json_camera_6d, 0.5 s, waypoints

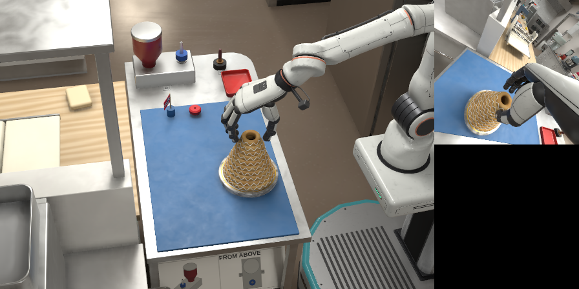R 96 -27 1827, -3 70 71, -100 -3 -1, 67, tips 21 22 177, 30 111 178, 5 110 178, -18 111 173, -40 114 155. Base. Camera 2384, 1 -70 -71
{"arm": {"position": [0.096, -0.027, 1.827], "rotation": [-0.018, 0.715, -0.699, -0.999, -0.032, -0.007], "gripper": 0.067, "thumb": [0.021, 0.022, 0.177], "index": [0.030, 0.111, 0.178], "middle": [0.005, 0.110, 0.178], "ring": [-0.018, 0.111, 0.173], "little": [-0.040, 0.114, 0.155]}, "base": [0.000, 0.000, 0.000]}

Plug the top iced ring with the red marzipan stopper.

{"arm": {"position": [0.063, -0.078, 1.853], "rotation": [-0.022, 0.714, -0.700, -0.999, -0.035, -0.005], "gripper": 0.049, "thumb": [0.022, 0.031, 0.176], "index": [0.029, 0.103, 0.178], "middle": [0.005, 0.104, 0.178], "ring": [-0.018, 0.105, 0.173], "little": [-0.039, 0.109, 0.155]}, "base": [0.000, 0.000, 0.000]}
